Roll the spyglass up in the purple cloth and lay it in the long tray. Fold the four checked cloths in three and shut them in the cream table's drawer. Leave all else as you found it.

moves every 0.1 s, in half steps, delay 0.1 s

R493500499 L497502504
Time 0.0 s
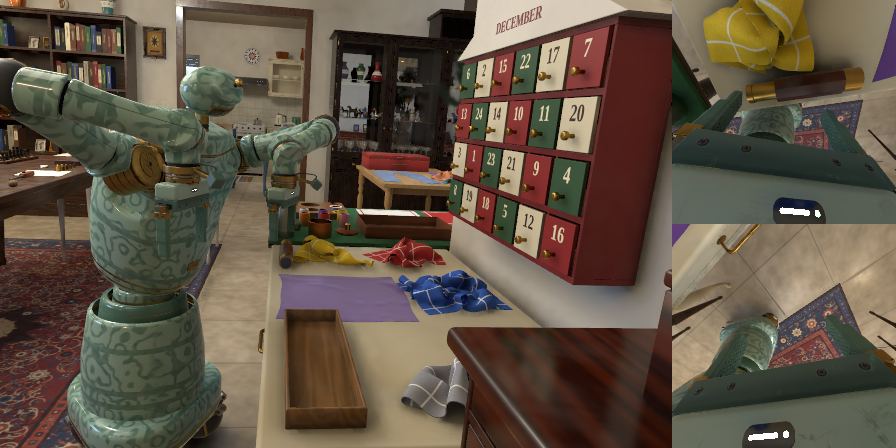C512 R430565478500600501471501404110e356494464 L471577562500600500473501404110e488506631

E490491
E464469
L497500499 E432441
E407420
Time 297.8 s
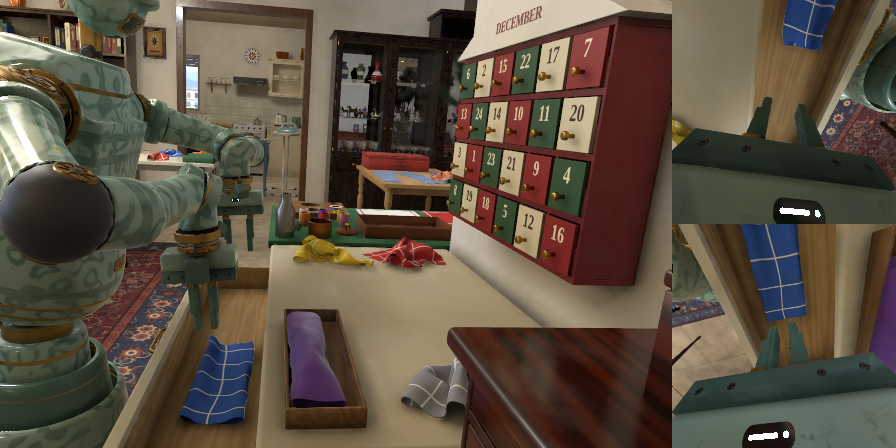C512 R453584432509600501599491511014e433523360 L453573511508600500401508489034e436520582

L516482567
L518486565
L520488565
L520490567
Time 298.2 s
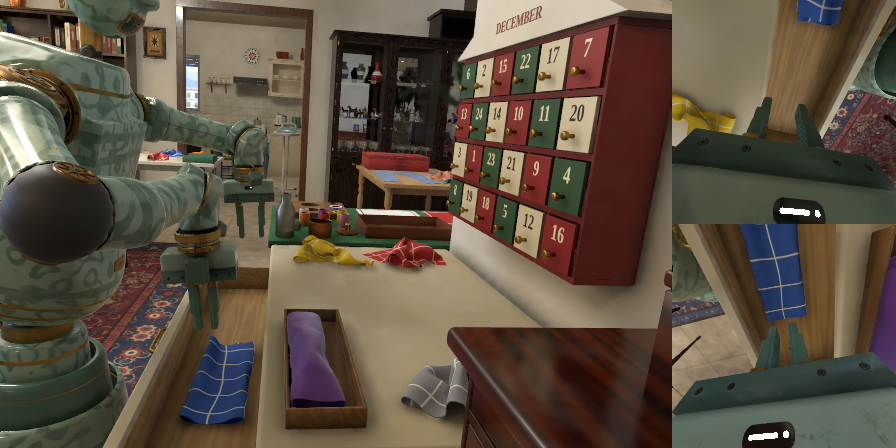C512 R453584432509600501599491511014e433523360 L457568525507600500401507489034e427517593

L524490568
L526490568
L528490566e476510515
L530492566
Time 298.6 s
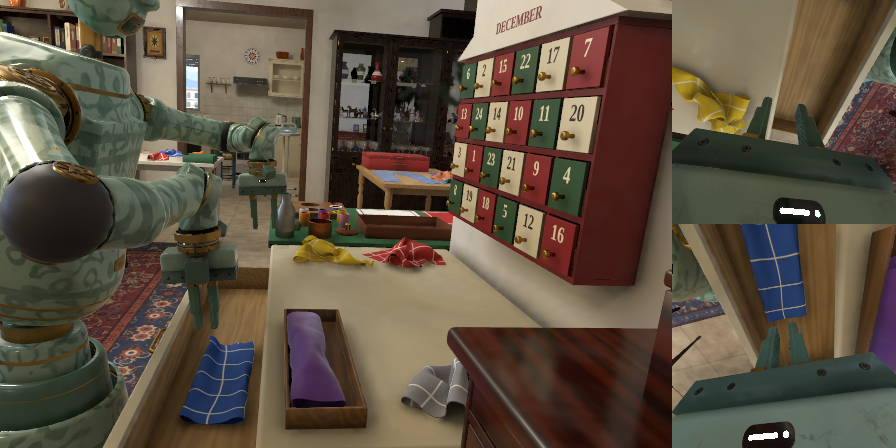C512 R453584432509600501599491511014e433523360 L463566541507600500401507489034e417515603

L532494567
L534494567
L536496565
L535498561
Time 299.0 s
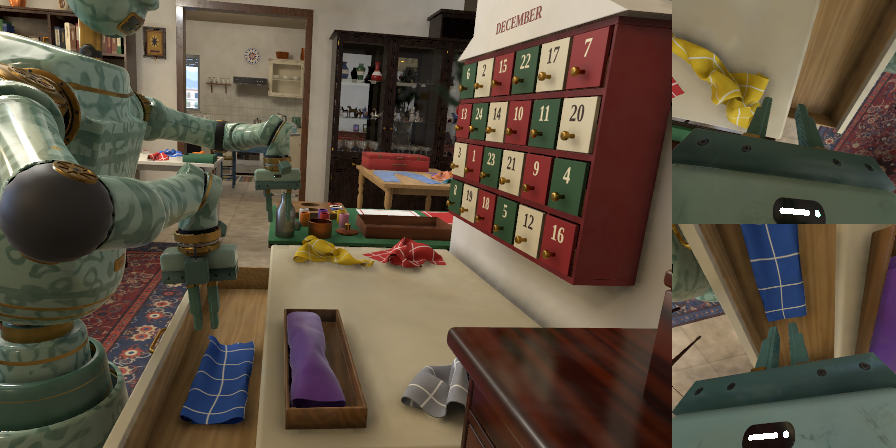C512 R453584432509600501599491511014e433523360 L470564555506600500401506489034e412515606

L524498547
L514498530
L506500513
L500502502500500498500
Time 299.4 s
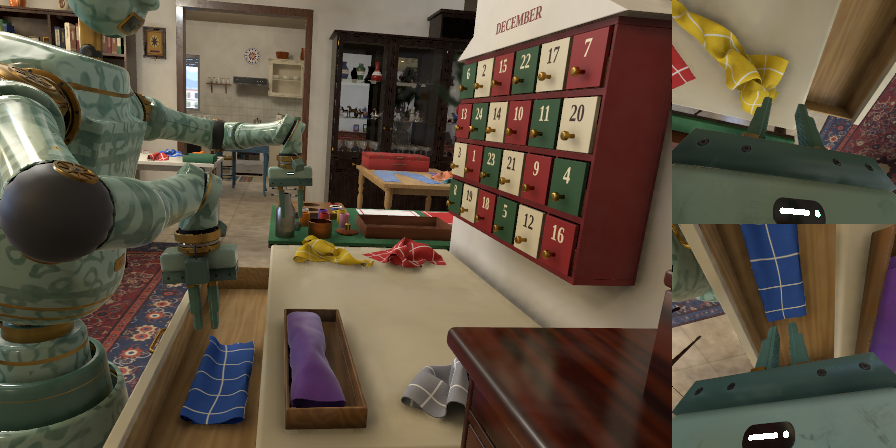C512 R453584432509600501599491511014e433523360 L475564564506600500401506489034e410515607

hold
hold
L498498500
hold
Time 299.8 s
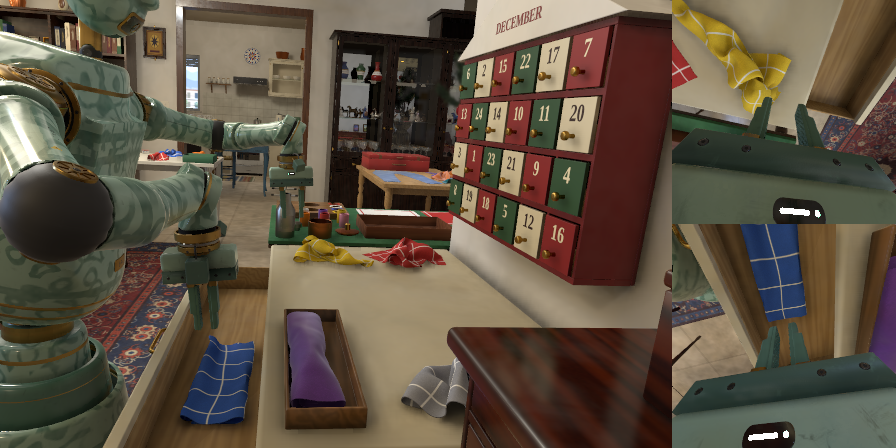C512 R453584432509600501599491511014e433523360 L476564564507600501401507489034e410515607

L498500498
B500501500
L497500494 B500502500
L495500491 B501504500
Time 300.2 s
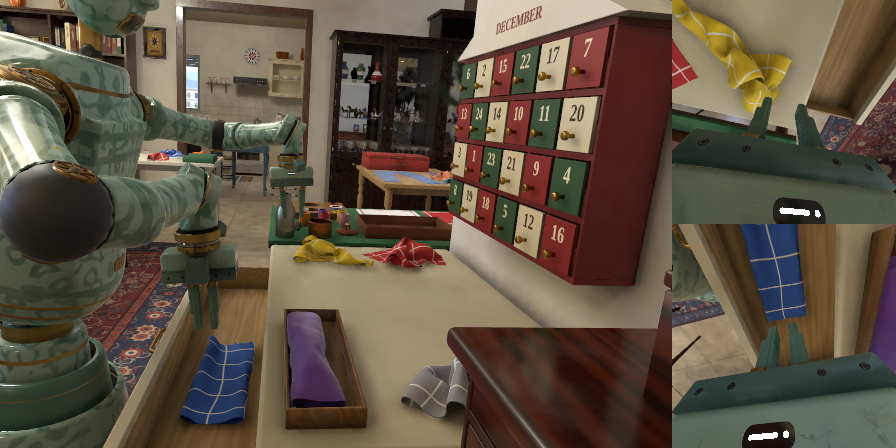C512 R453584432509600501599491511014e433523361 L476564564507600501401507489034e410515607

L495500489 B501505500
L496502487 B502506500
L496500485 B502507500
L496500483 B502508500
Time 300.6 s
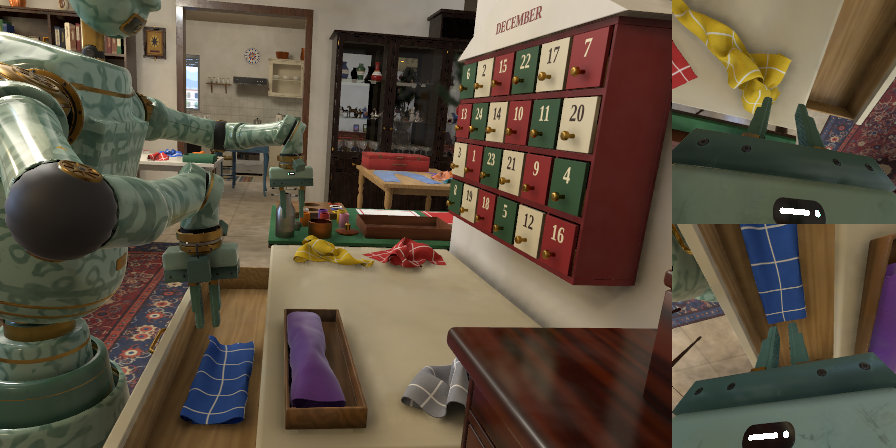C512 R453584434509600501599491511014e433523363 L476564564507600501401507489034e412515609

L494500481 B502509499
L495500477 B502511499
L495500475 B502512500
L495500475 B503512500
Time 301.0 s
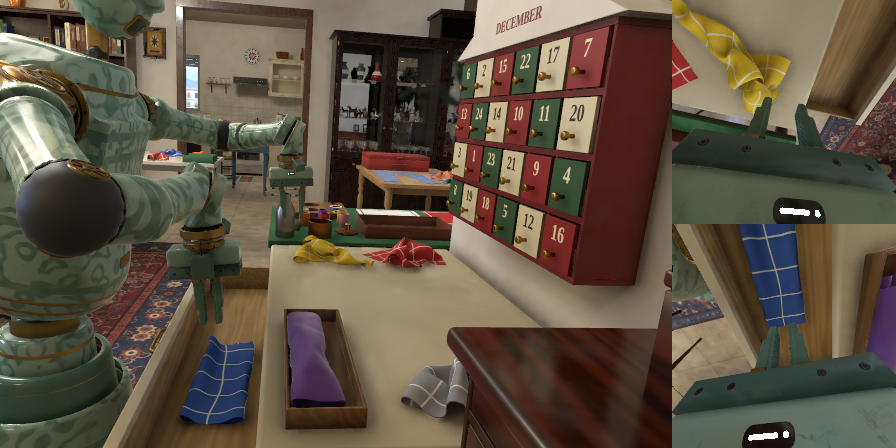C512 R454584438509600501599491511014e433523367 L476564564507600501401507489034e415515612

L493500473 B503513500
L494500471 B503514500
L494500471 B504514500
L494498469 B504515499
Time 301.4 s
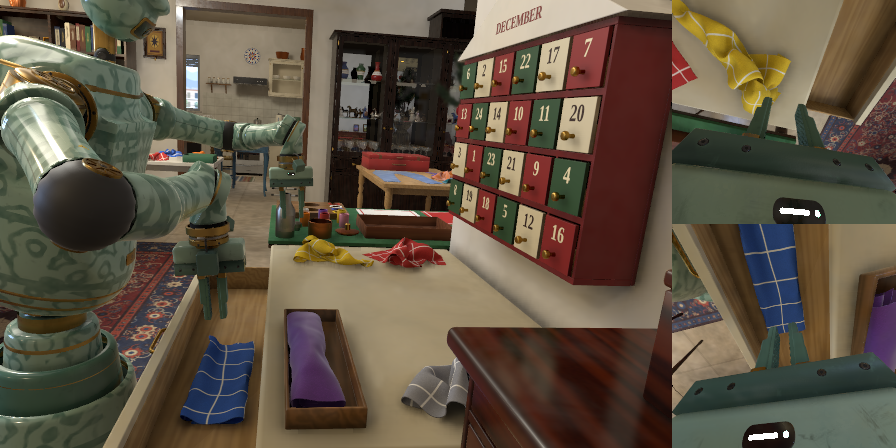C512 R454584444509600501599491511014e434523373 L476564564507600501401507489034e419515616

L494500465 B504516499
L492500467 B504516499
L492500467 B504517500
L492500465 B504517500
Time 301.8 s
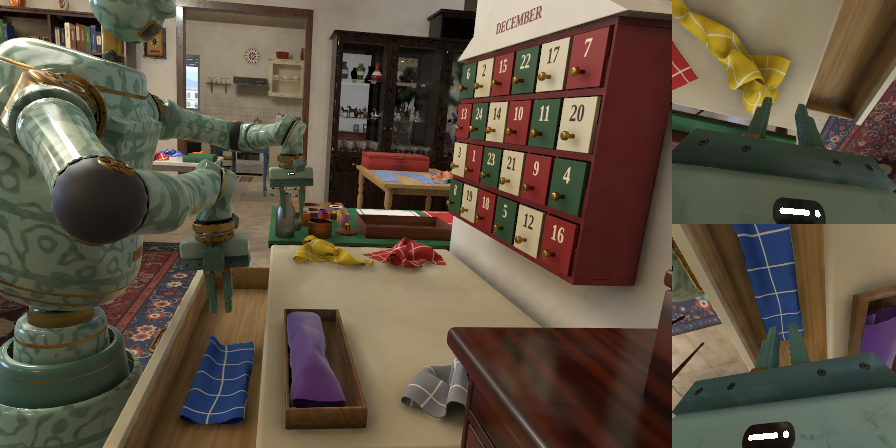C512 R455584451509600500599491511014e435523380 L476564563507600501401507489034e424515619

L492500465 B504517500
L492500465 B504517499
L495500463 B504517499
L494500465 B504517500
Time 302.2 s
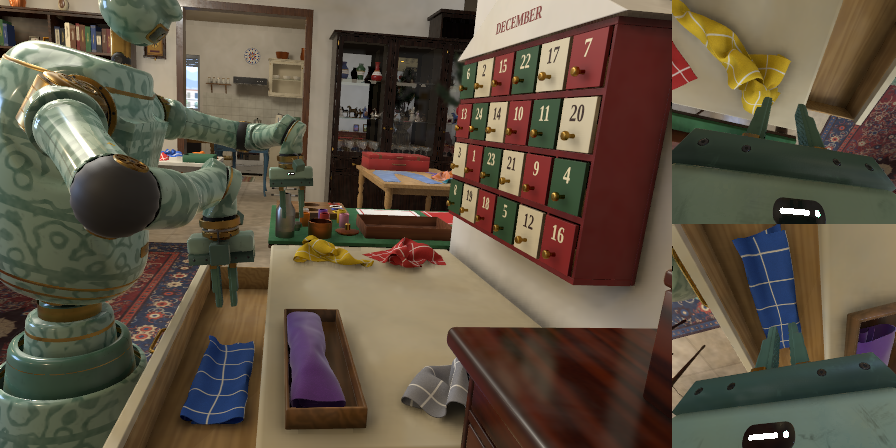C512 R456584458509600500599491510014e435523387 L476564563507600501401507490034e429515623

L492500465 B504517500
L492498465 B504517499
L494500467 B503516499
L494500467 B503516500
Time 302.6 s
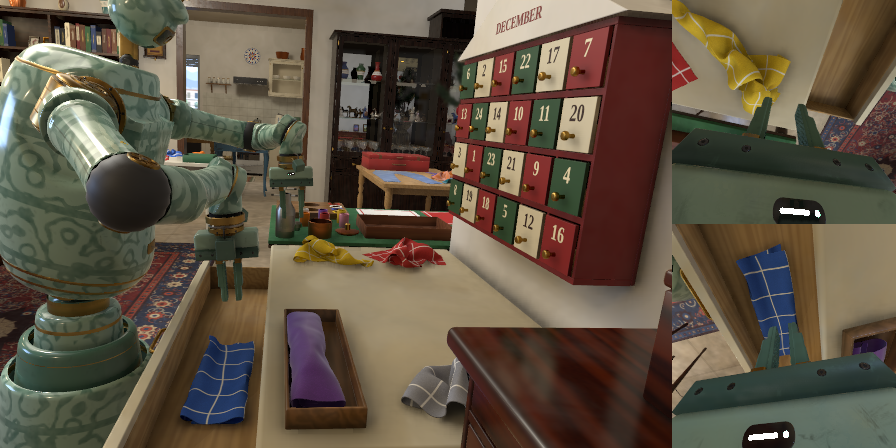C512 R457584465509600500599491510014e436523394 L476564563507600501401507490034e434514626

L492500469 B504516500
L494500469 B504515500
L493500471 B503514500
L493498471 B503513500
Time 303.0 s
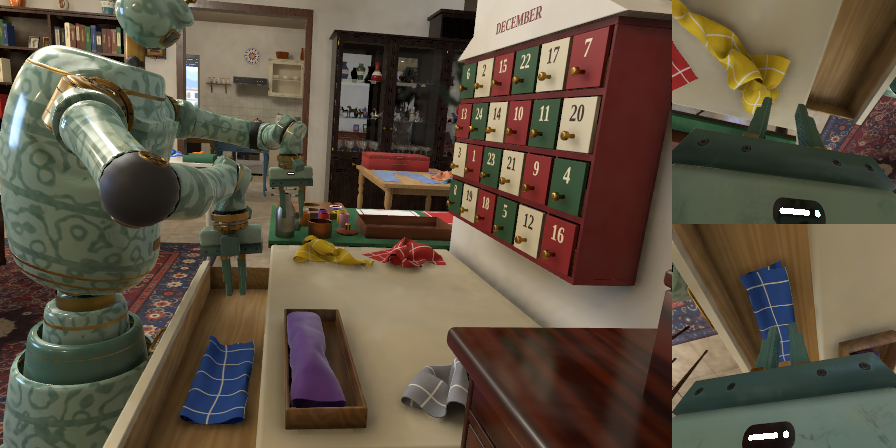C512 R458584472509600500599491510014e437523401 L476564563507600501401507490034e438514628

L493498473 B503512499
L495500475 B503512499
L495500477 B502511500
L494500481e515518476 B502510500
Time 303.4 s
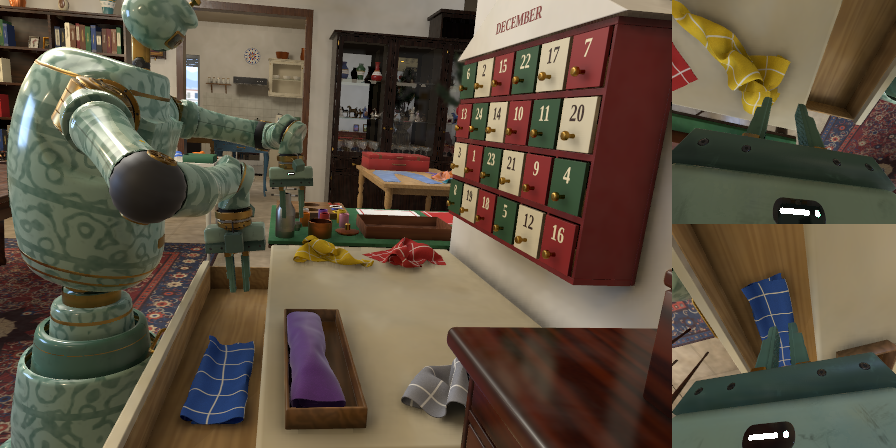C512 R458584477509600500599491510014e437523406 L476564563507600501401507490034e442513629

L494500481 B502508500
L496500483 B502507500
L496500485 B502506500
L493500489 B501506500
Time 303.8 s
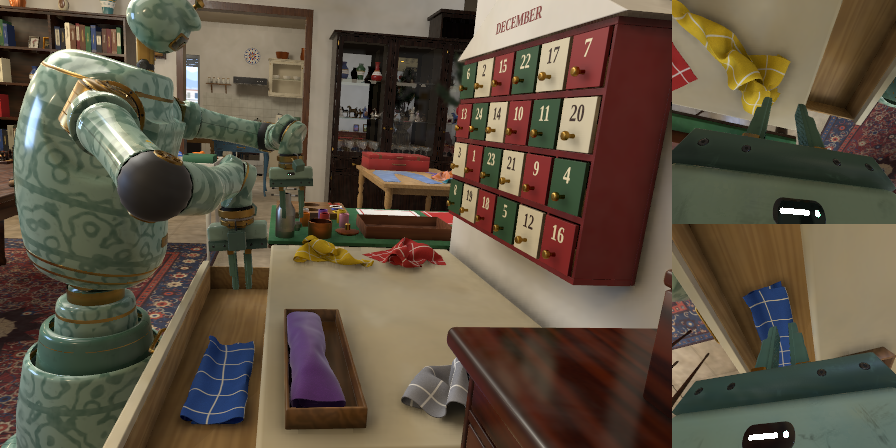C512 R459584480509600501599491510014e438523409 L476564563507600501401507490034e444514630

L495500491 B501504500
B501503500
L498500496
L496500498
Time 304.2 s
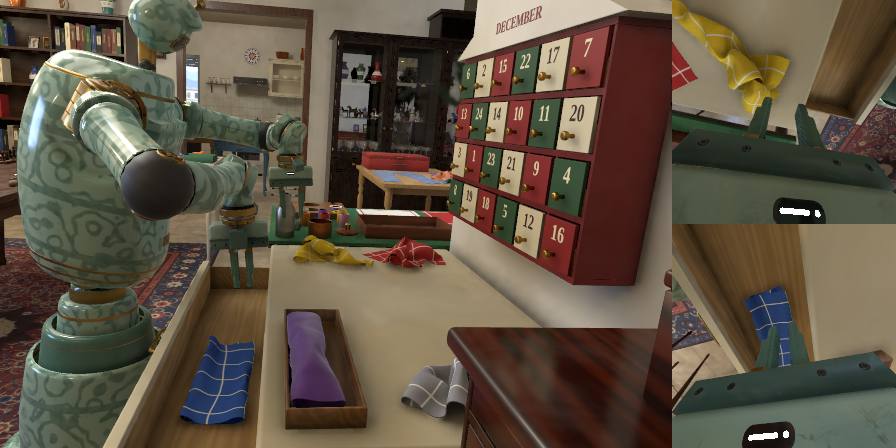C512 R459584482509600501599491510014e438523410 L476564564507600501401507490034e445514631

hold
hold
hold
R505494507500496500530 L496502500500500500503
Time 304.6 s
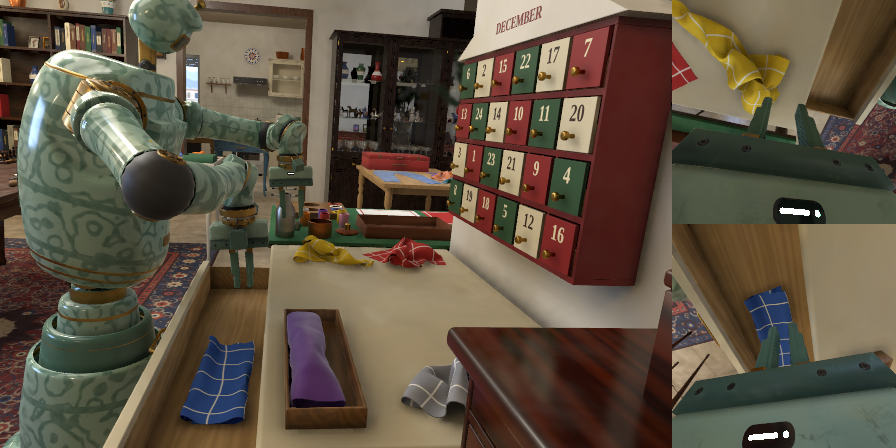C512 R459584482509600501599491510014e438523410 L476564563507600501401507490034e445514631

R518486514498492500500 L496506498500502500500
R535476528498484500500 L499510494498504502500
R550468538496476502500 L501512492498506502500
R557464545496472502500 L501512490498506502500
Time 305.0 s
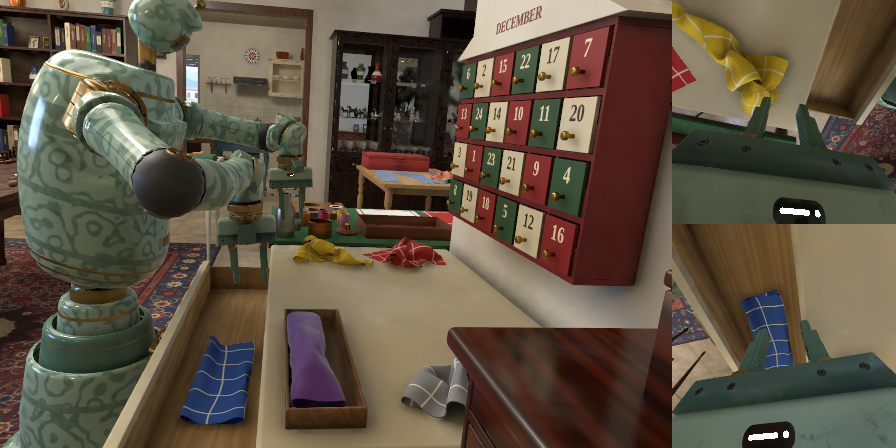C512 R464580486508600500598492519044e445521415 L476566563506600500401506492037e445516630

R559464547496472502500 L501512490498506502500
R557470547496472502500 L501512490498508502500
R555476547496472500500 L501512492496508502500
R553486547496472500500 L501512492496506503500
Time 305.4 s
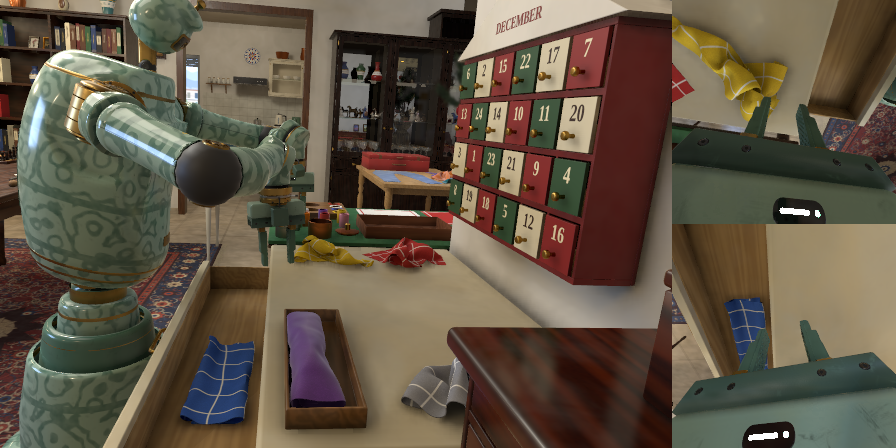C512 R477573495507600498592494539044e455518427 L477568561505600498400505497037e445519629

R549494546496472498500 L501510492498504502500
R547498546494470497500 L501508492498504502500
R545500546495470495500 L501510494498504502500
R543500545495470495500 L501510494498504500500
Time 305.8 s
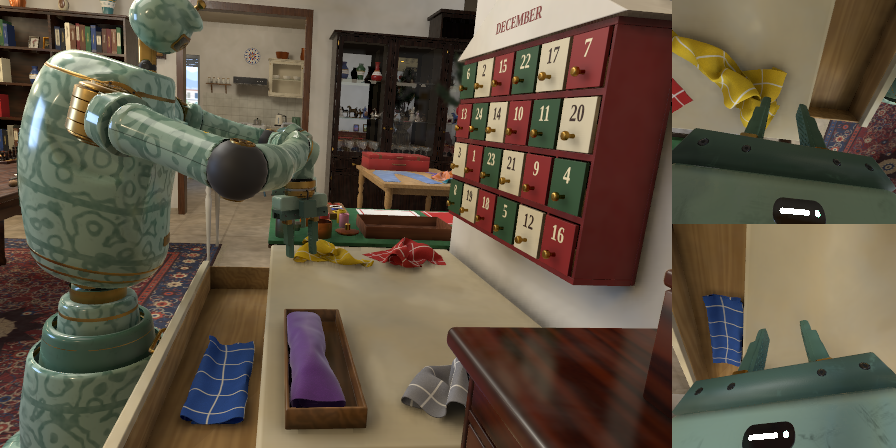C512 R489572505507600496581496558044e462519438 L478570559502600496400502500037e445521628

R541500545497470496500 L501508494500504500500
R539500545497470496500 L501506494500504500500
R539502545495470495500 L501508494498504502500
R539500545495470495500 L500508496498504502500
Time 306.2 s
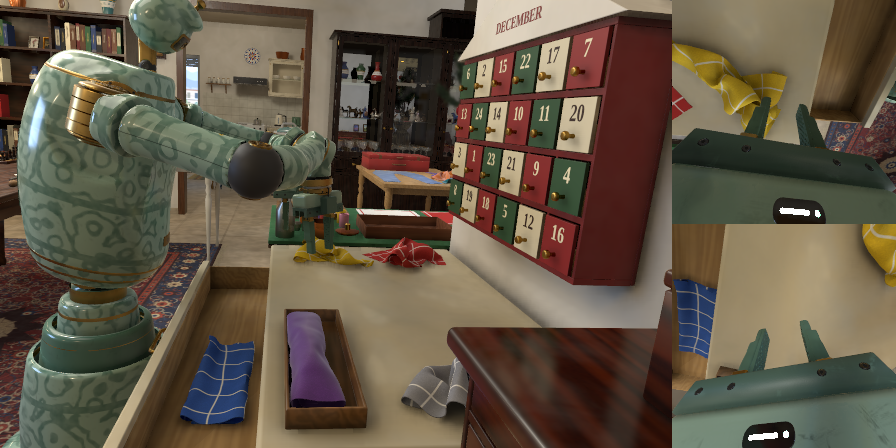C512 R498571514511599495567497575044e465520450 L479572558502600495400502503037e445522627

R537500545497470496500 L500508496498504502500
R537500545497470496500 L501508494498504500500
R537502545495470495500 L501508494498504500500
R537500547495470495500 L501508494
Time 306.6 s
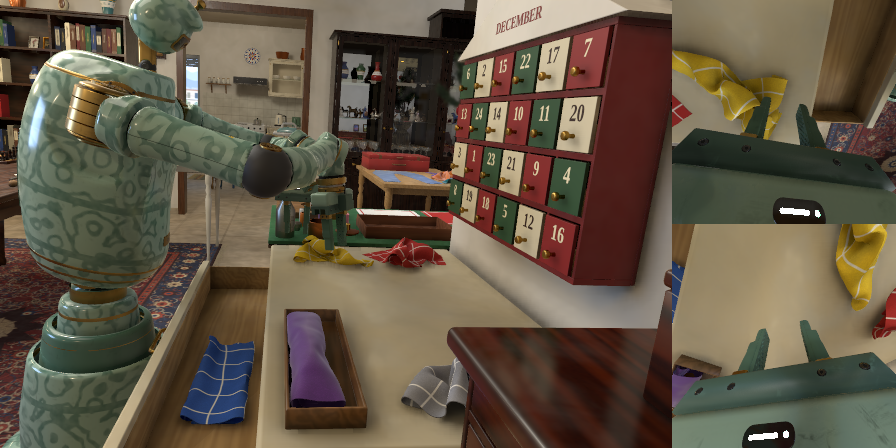C512 R507571524514599494548499587044e467521462 L479574557500600493400501506037e445524626

R535502546497470496500 L501510494500504502500
R533506546498470496500 L501512494
R533512546501468494500 L501512494500502500500
R531518546501468494500 L501512494500502498500
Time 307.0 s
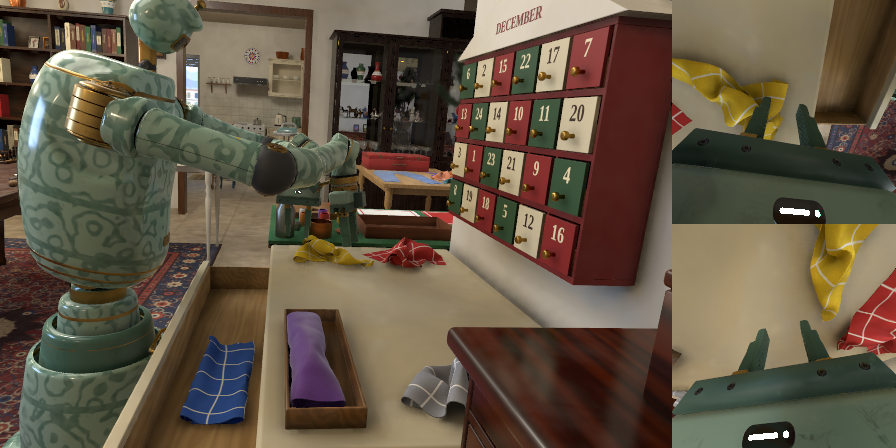C512 R516572534517598495528500596044e467522475 L480576556499600493400499509037e445526624

R531524546501470494500 L499512492500504498500
R529526546501472494500 L501512492
R523528541501472494500 L501512494500502500500
R515522530500478496500 L498510496
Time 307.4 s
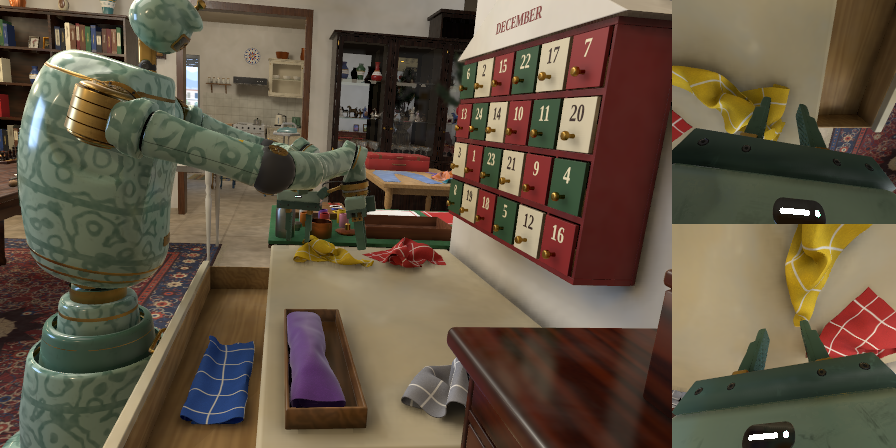C512 R524577544520598499506500600044e465523488 L481579555499600493401500511037e446527623

R506514517500486496500 L498506498
L498502498
R492502497
hold
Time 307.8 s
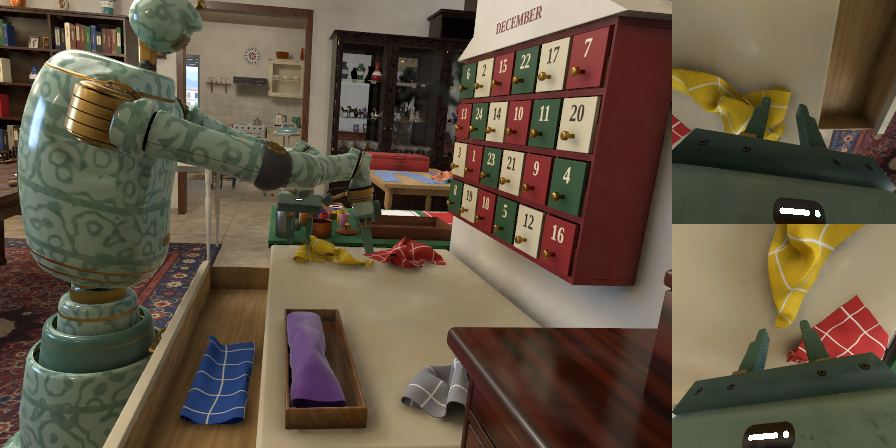C512 R527579548522598500497500600044e464523492 L481580555499600493401500511037e446528622

hold
R489502495500500500504 L498506500
R491508495 L498514500
R490518497 L500524498
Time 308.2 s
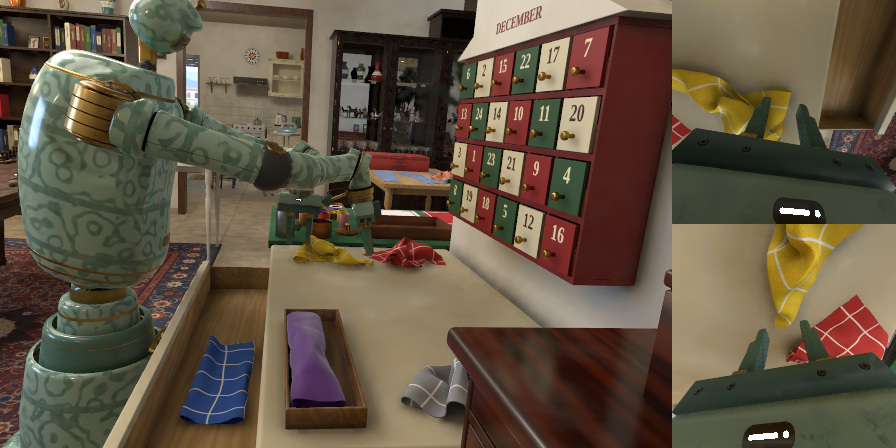C512 R527580548522598500497500600048e464523493 L481581555499600493401500511037e445529622

R490524497 L502532498
R488526497 L502532498
R489520495 L498528500
R487516494 L498522500
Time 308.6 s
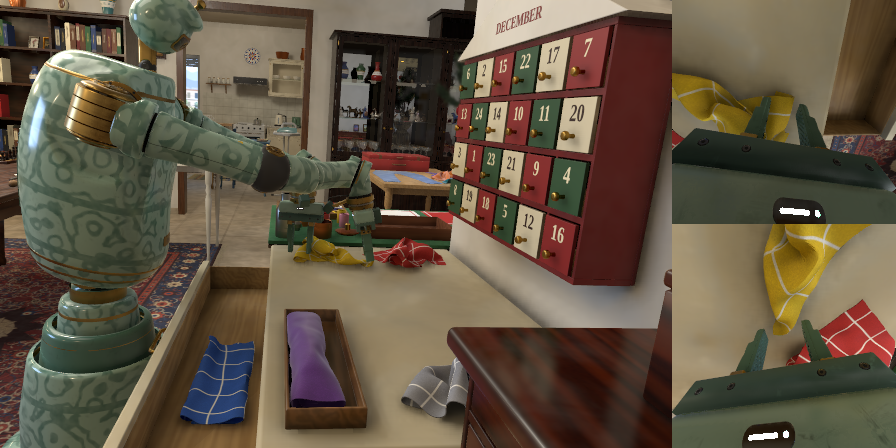C512 R527586549522598500497500600048e462525495 L482587555499600493401500511037e444533621

R485514492 L498518500
R485510492 L498512500
R485506492 L496510500
hold
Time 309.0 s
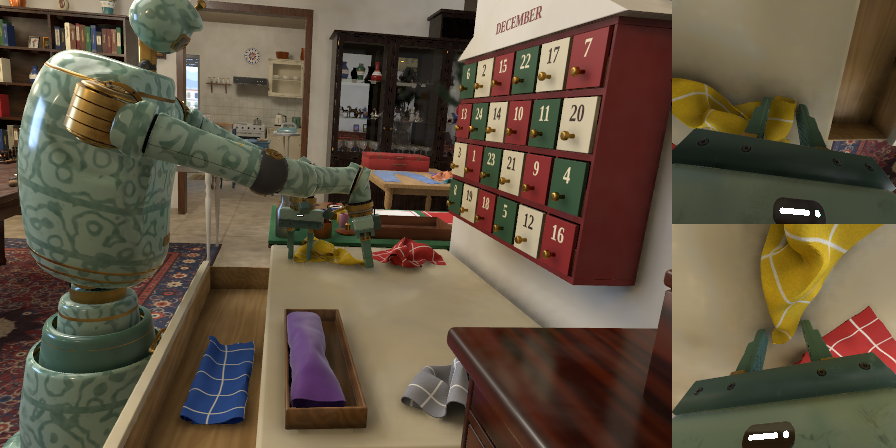C512 R528589549522598500497500600048e462526496 L482590555499600493401500511037e444535621

R485498492
R487498492 L498504500
hold
hold
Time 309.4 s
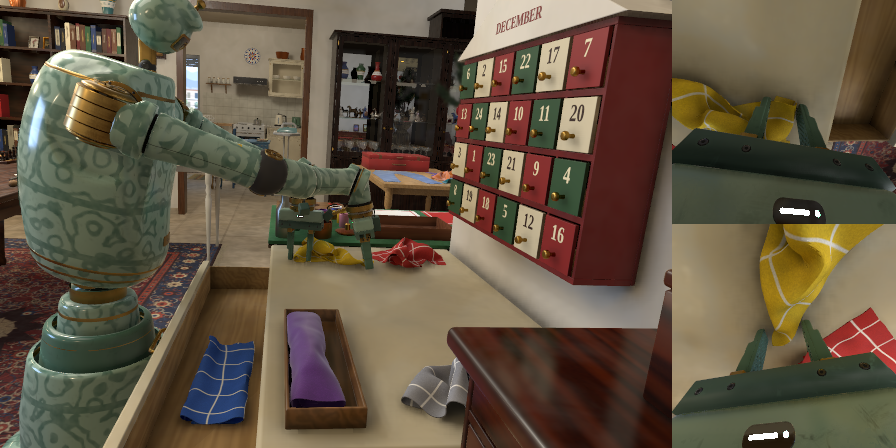C512 R528590549522598500497500600048e462526497 L482591555499600493401500511036e443535621

hold
hold
hold
R487494490
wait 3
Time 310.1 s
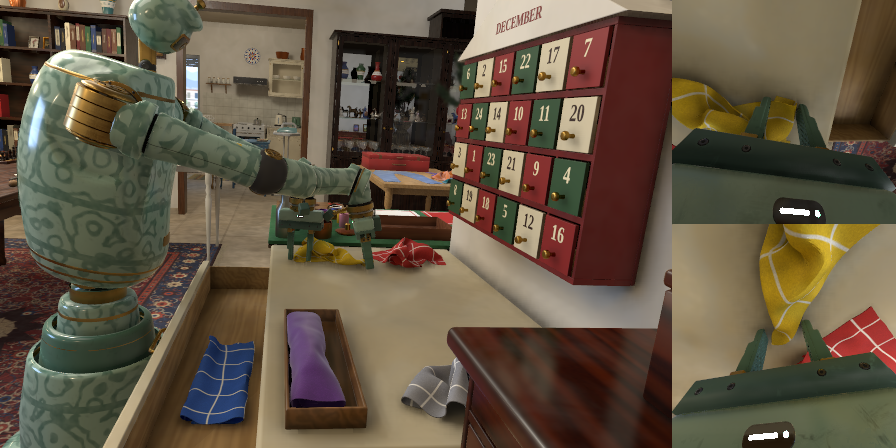C512 R528589549522598500497500600048e462526497 L482591555500600493401500511036e443535621

R485496492500500500474 L496504500500500500484
hold
hold
L496504500500500502497
hold
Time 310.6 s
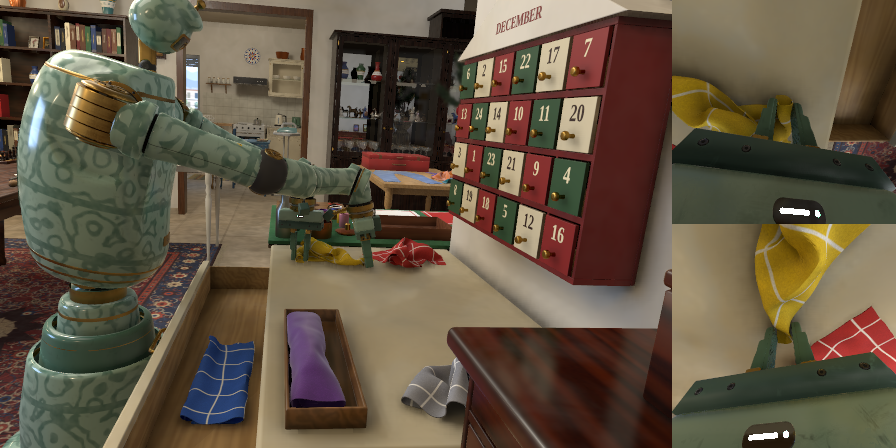C512 R528589549522598500497500600022e462526497 L482591555500600493401501511019e443535621

hold
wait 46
R485496492500500500490 L496504500500500500491
R485496492500500500490 L496504500500500500491
R485496492500500500491 L496504500500500500494
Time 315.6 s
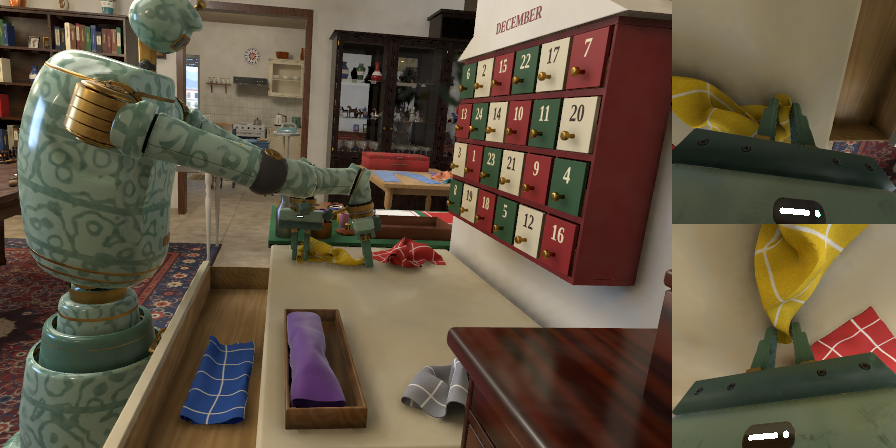C512 R528589549522598500497500600013e462526497 L482591555500600493401500511012e443535621

R485496492500500500494 L496504500500500500494
R485496492500500500494 L494504499500500502495
R485496492500500500495 L494504499500500502495
R485496492500500500495 L496504500500500500495
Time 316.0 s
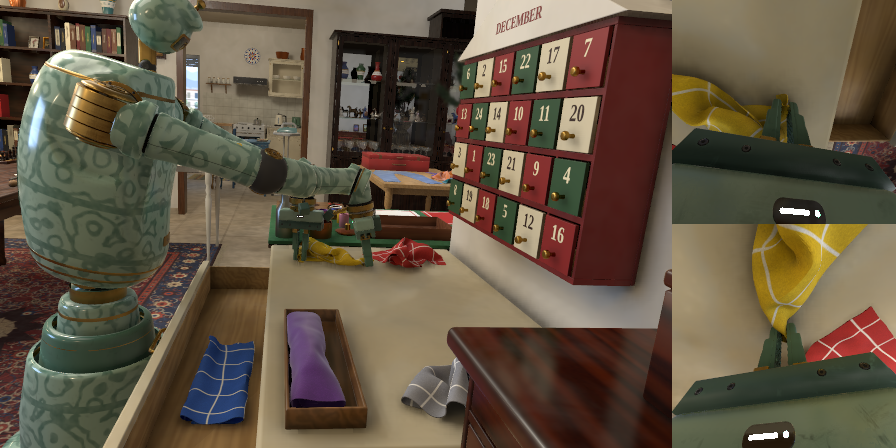C512 R528589549522598500497501600010e461526497 L482591555499600493401500511010e443535621

hold
hold
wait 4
R483498490
hold
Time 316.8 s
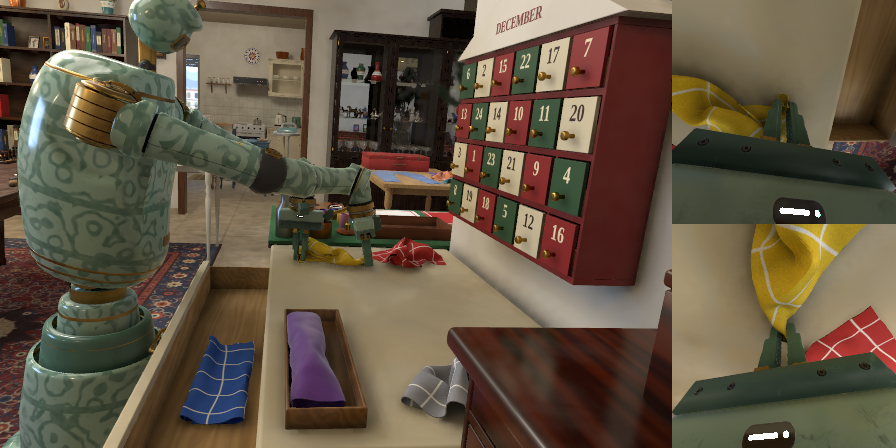C512 R528589549522598500497501600010e461526497 L482591555500600493401500511009e443535621

hold
hold
R485486490502502500500 L494494501500502500500
R485474488502504500500 L494482501500506498500
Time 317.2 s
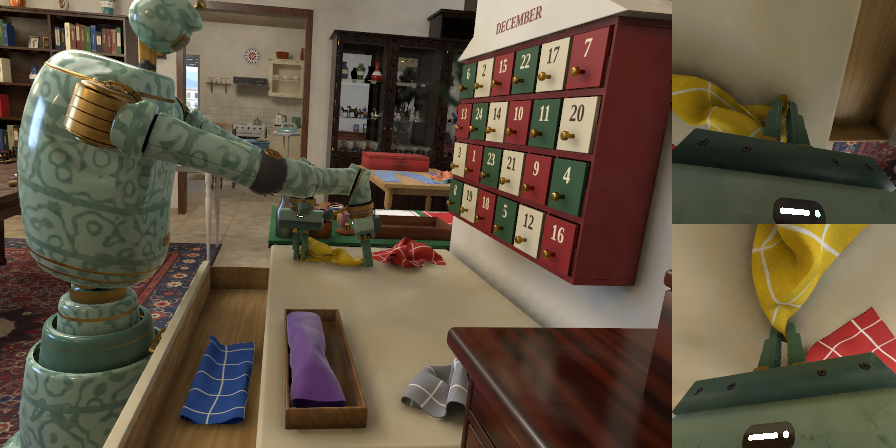C512 R528589549522598500498501600010e462526496 L482591555500600493401500511009e443535621

R486458486500510502500 L494462503500510496500
R486446484500514502500 L494448503503512494500e510482497
R486438480502518502500 L493440505503518494500e510478497
R487438474504522502500 L495440505505524495500
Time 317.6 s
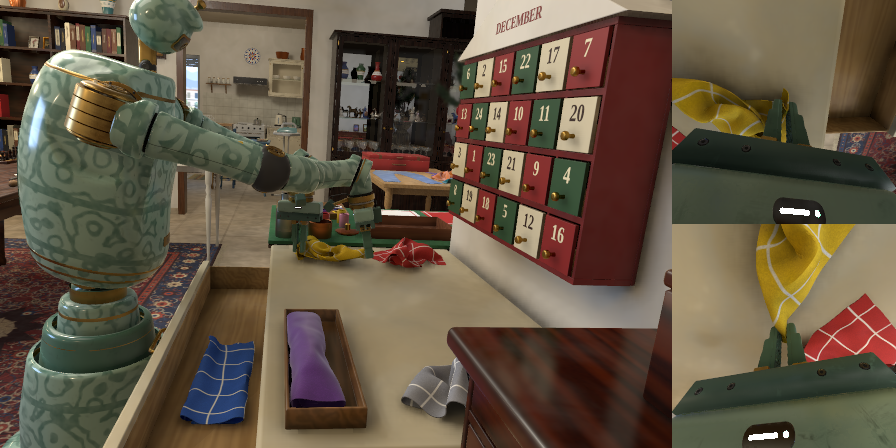C512 R527580547521598499505500600010e464523492 L481582555502600494402504519008e445530623

R483440472505526505500 L497442506505526495500
R480444467505530505500 L497446506503528494500
R480446463505530505500 L499446508503528494500
R480446461506530503500 L499448508505528495500
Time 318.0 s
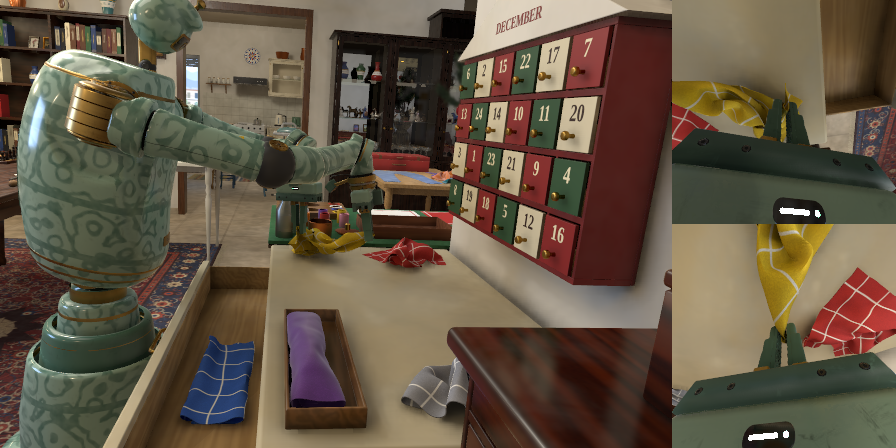C512 R526568542519598499524497597010e467520484 L482570557506600495408507538008e446522625

R478448461506530503500 L499450506505528495500
R476448461505530505500e509472479 L499450506503530492500
R476448463505530505500 L499450506503528492500
R476448467506530503500 L499452506503528494500
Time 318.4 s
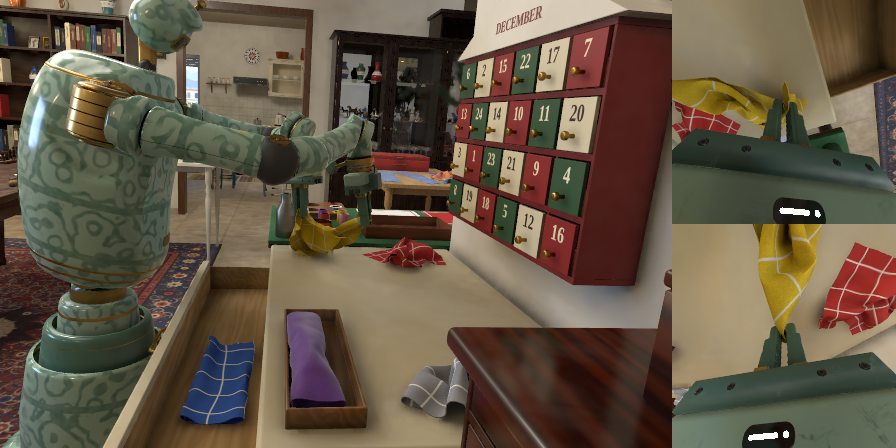C512 R522558534517599499544493589009e469515474 L482559558509599496418510556008e447516627

R475452471506530503500 L502452504501528494500
R475454473508530501500 L502454504499528492500
R473454473508528501500 L501454506499528492500
R469454472508528501500 L501456506499528492500e500506496
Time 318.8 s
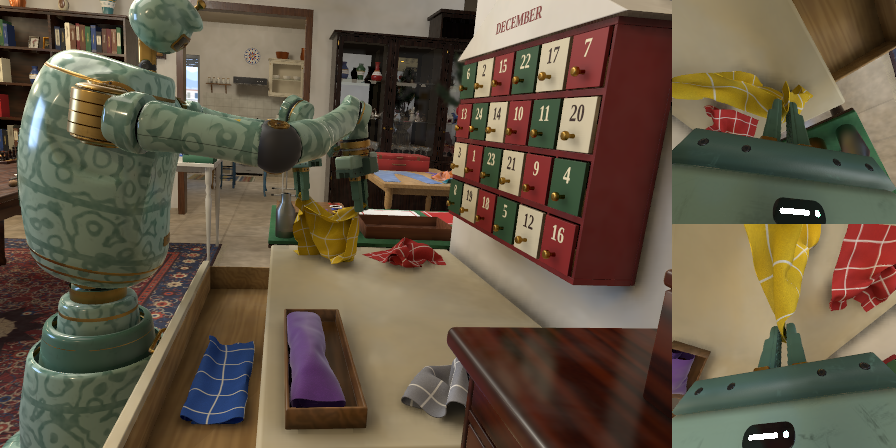C512 R518548528516599500562489578009e470509465 L483549560513599494432514572009e447511628

R467456474508530501500 L503458504499526492500e500508498
R467458476508530501500 L503458504499526492500e503506494
R467458476508528501500 L505456505499528492500
R465454476508528501500 L503454504499528492500
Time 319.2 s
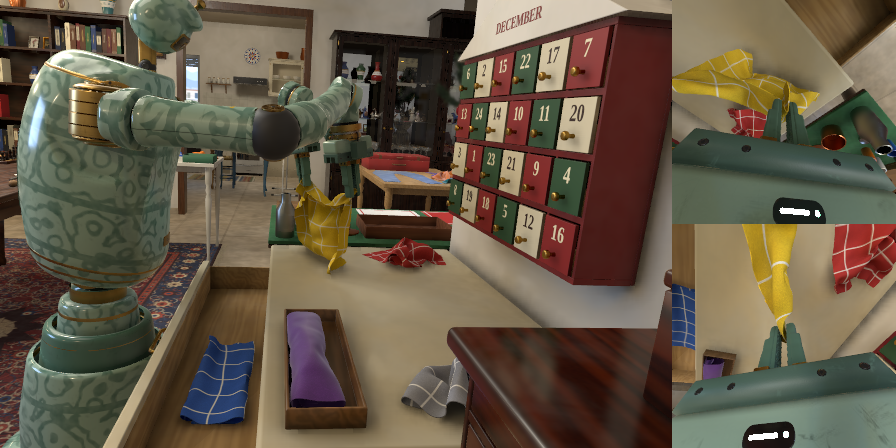C512 R511539522516599502577486562009e469502456 L484540561517598490448518584009e446509630

R464452478508530501500 L504454502499528492500
R466450480508530499500 L504452502499526492500
R466448482508528499500 L504450502499524492500
R466446484508526499500 L504446500499524492500
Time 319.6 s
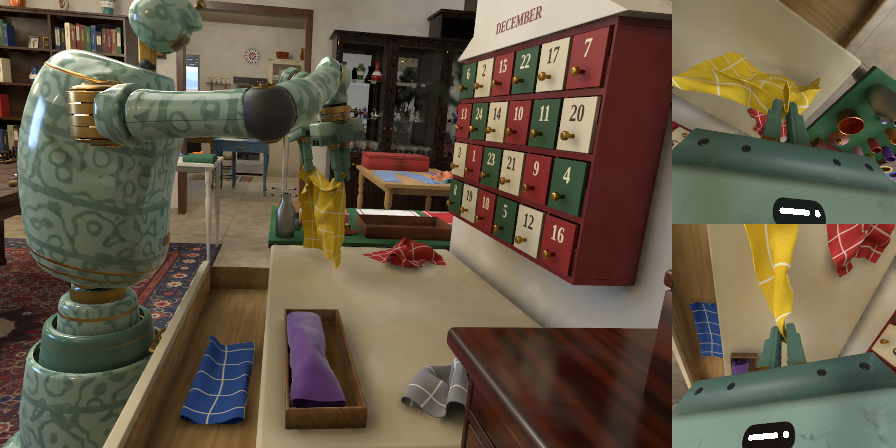C512 R505529518518598505588482544009e466493449 L486530562520597485467521592009e446505630

R468444484510524497500 L504444500497522492500
R467440486510524497500 L504442500497522494500
R465440486508524497500 L504442500497522494500
R467444488508522499500 L502446498497520494500e513498479
